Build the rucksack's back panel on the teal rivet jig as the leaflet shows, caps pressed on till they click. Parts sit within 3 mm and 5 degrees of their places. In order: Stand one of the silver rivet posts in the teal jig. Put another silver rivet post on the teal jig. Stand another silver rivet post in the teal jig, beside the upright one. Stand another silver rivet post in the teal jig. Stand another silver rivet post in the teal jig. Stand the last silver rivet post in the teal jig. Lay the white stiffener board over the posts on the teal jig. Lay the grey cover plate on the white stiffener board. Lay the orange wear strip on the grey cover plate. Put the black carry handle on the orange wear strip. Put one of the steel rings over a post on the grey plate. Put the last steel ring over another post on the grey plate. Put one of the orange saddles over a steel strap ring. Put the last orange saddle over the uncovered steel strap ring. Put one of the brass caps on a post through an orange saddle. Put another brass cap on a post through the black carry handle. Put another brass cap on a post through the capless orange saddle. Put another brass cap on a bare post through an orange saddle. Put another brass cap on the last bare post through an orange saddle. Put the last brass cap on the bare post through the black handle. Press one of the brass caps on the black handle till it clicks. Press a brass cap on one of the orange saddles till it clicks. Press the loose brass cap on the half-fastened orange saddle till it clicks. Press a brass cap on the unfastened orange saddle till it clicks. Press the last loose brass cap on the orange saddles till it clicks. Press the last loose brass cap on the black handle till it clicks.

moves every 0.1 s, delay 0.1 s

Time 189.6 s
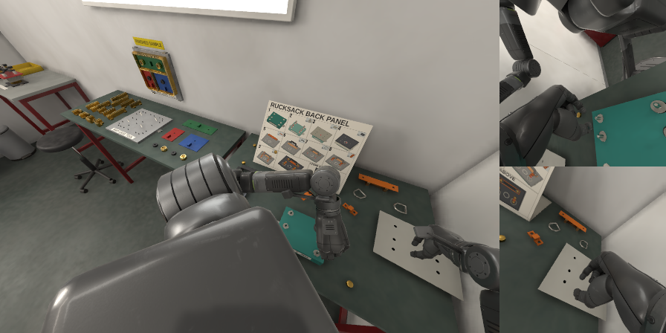C548 R619626281500600500561500580010t515529624i515565625m507544575r490540566l478540559e585603190 L554631283525597495512502599010t515471625i515436626m507457575r490460565l479461559e481613330 E567548

Lt504498500i500498500m500500501
Lt528486497i499475500m499499514r499501507l500500501
Lt546467484i502450493m497469546r498494532l500501513
Lt545451468i506433477m496417543r494454553l493479540
Lt520444457i507451476m497400513r489402528l481436537
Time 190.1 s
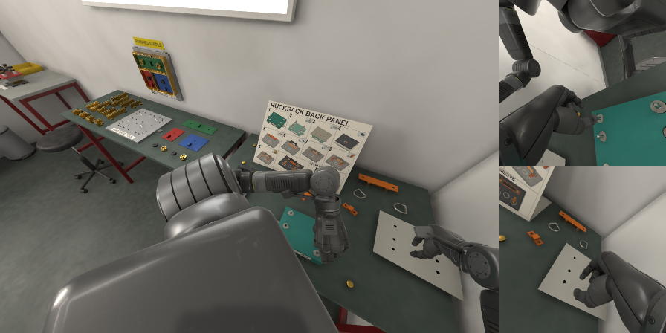C548 R619626281500600500561500580010t515529624i515565625m507544575r490540566l478539559e585603190 L554631283525597495512502599014t553450617i516399624m504444610r491459588l479462568e481613330 E567548

Lt496456464i509475483m501426485r492405498l480419510
Lt488474479i506491493r500443479l488443489
Lt492492494i504498499m502494495r502486490l498484491
Lt497503505i502507506m501523514r502507506l501498498
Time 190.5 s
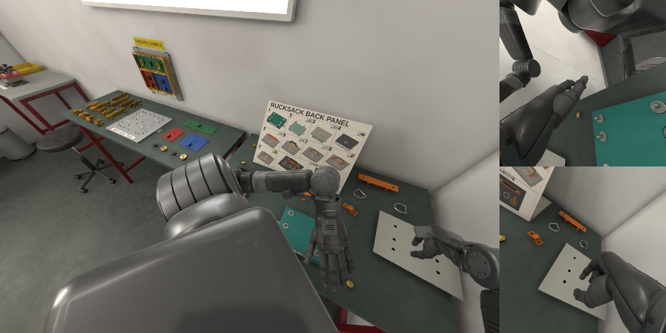C548 R619626281500600500561500580010t515529624i515565625m507544575r490540566l478540559e585603190 L554631283525597495512502599028t561400576i525361602m504353609r480360603l460386593e481613330 E567548

Lt493511514i503519514m500580512r504554520l503522512
Lt485517517i503522515m501602472r507595495l512562504
Lt477519515i502516510m501576444r507588453l517575473
Lt482513506m501528450r504548442l512551452
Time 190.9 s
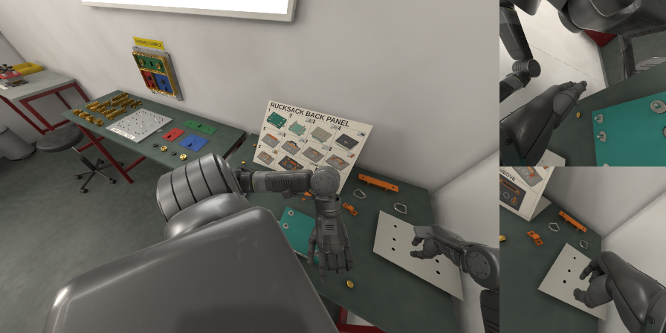C548 R619626281500600500561500580010t515529624i515565625m507544575r490540566l478539559e585603190 L554631283525597495512502599000t548412591i529380616m505450604r488438612l469430603e481613330 E567548

Lt489506503i500508504l507515460
Lt497502499m500500493l503501486
Lt499502500m500499495r500499494l501499495
R500497498500502500500t500494500i500506500 L503496500500498501500t500502499m500499496
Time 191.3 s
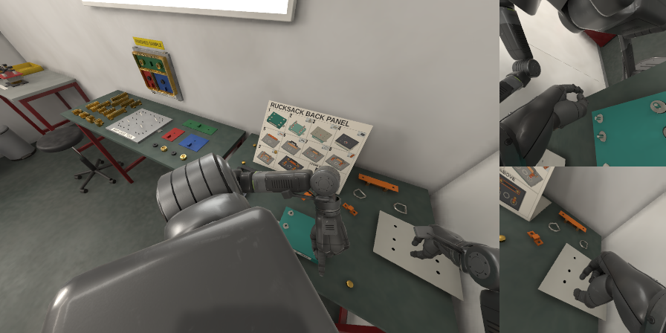C548 R619626281500600500561500580010t515529624i515565625m507544575r490540566l478539559e585603190 L554631283525597495512502599000t533420595i529390621m505461567r490464562l478463557e481613330 E567548

R502494496501506500500t500488500i500512500 L509491502500495502500l500500498
R504494493501513501500t500484500i500516500 L521489506499489504500l500500499
R506498490501520501500t500482500i500517500 L535491510498483506500
R507502488501525501500t500486500i500513500 L546496514497477507500
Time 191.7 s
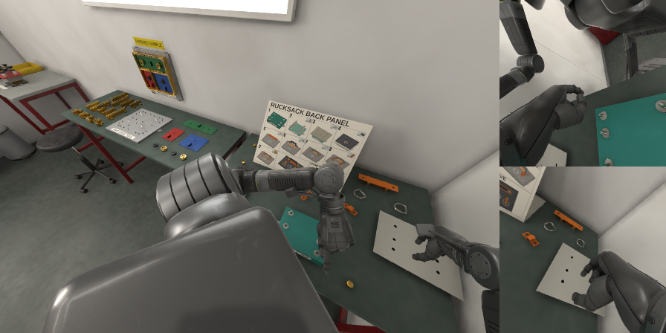C548 R620624279499600501570500572031t515516625i515579625m507544575r490540566l478540559e584604190 L559629285521598496502503600000t533422594i529390622m505460564r490463559l478463554e488613330 E567548

R508505487502527501500i500508500 L550499516497474508500
R508506487502529501500 L551502517496473508500
R508507487502529501500 L551503517495473507500e531501488
R507507487502529501500 L551505517494473506500e530501486
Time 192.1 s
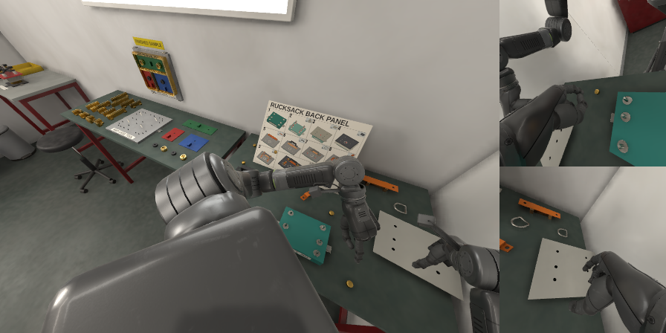C548 R623626275499600504592500540047t515504625i515589625m507544575r490540566l478539559e580607192 L579629292511599497467507594000t533422594i529391622m505460564r490463559l478462554e501612326 E567548

R507508486502528501500 L551505518493473506500
R507508486502528500500 L551506518493473505500
R507509486502529500500 L551507518493474504500
R507509487502529499500 L550508518492474504500
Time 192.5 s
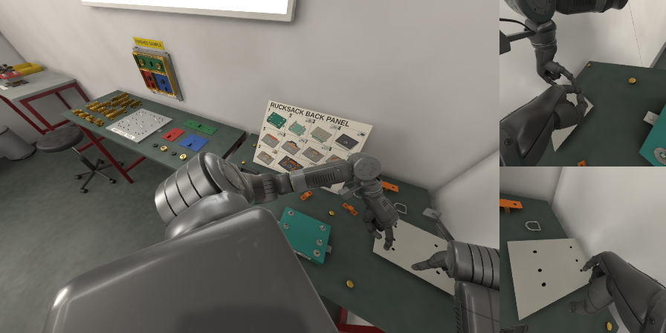C548 R626630270500600507600500502047t515504625i515589625m507544575r490540566l478540559e576610196 L599632299505599489434511575000t533422594i529391622m505460564r490463559l478462554e513611321 E567548

R507510487502528499500 L550508519492474503500
R507511487502528499500e494500511 L550509519492473502500
R507512487502527499500e498498510 L549510518492473500500
R505512490502522499500e501496507 L548512517492474500500e525488489
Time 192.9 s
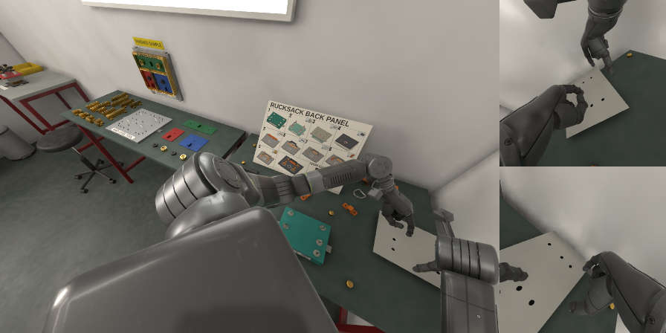C548 R630635265504599510593500462047t515504625i515589625m507544575r490540566l478540559e573610200 L620636306505598479412514545000t533422594i529391622m505460564r490463559l478462554e524608316 E567548

R504512492501516499500e502496504 L546514517492475499500e525485493
R502508494500510500500e502497502 L538515515494480499500
R500504497500504500500e501499501 L525516510496486498500
R499500499 L513512505498492498500
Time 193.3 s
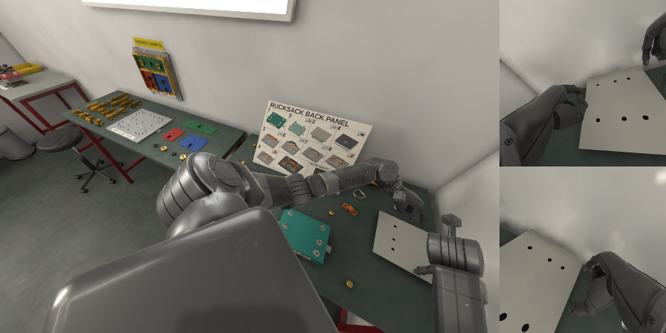C548 R631639262507599510583500444047t515504625i515589625m507544575r490540566l478539559e573609201 L637641312512595471403517515000t533422594i529391622m505460564r490463559l478462554e533602313 E567548

hold
hold
hold
hold
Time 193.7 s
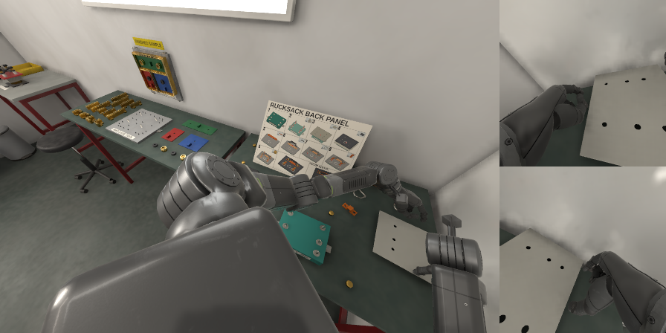C548 R631639262507599510583500444047t515504625i515589625m507544575r490540566l478539559e574609201 L639644313515594471402519510000t533422594i529391622m505460564r490463559l478462554e534602312 E567548

hold
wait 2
R497500498500501500500t500497500i500503500 L497500497
R496503497 L496502496
R496508497t500498500i500502500 L496508497
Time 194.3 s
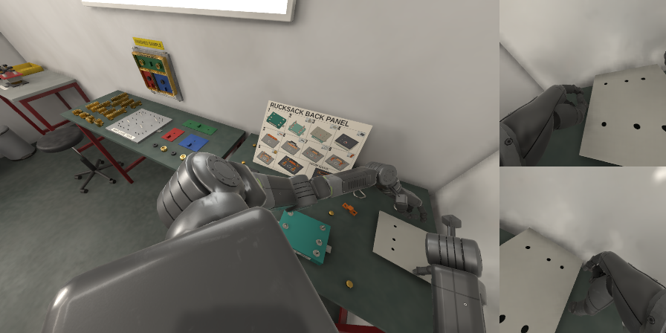C548 R631640262507599510583500444049t515503625i515591625m507544575r490540566l478539559e573609201 L639644313515594471402519510000t533422594i529391622m505460564r490463559l478462554e533602312 E567548

R498513498 L498512498
R499515498 L499514498
R499513499 L499513499
R500510500 L499510499
